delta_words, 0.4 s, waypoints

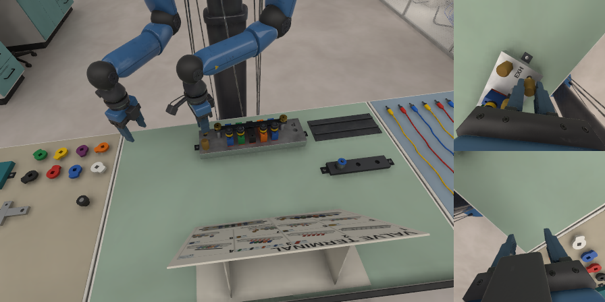R -358 572 529, 0 100 0, -39 0 -92, 60. L -124 581 543, 0 100 0, -46 0 89, 24. Base. Camera 659, -6 80 60, 100 7 0

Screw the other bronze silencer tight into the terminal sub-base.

R right 0 tipaway 0 L left 2 down 5 near 1 tipaway 0 close 11
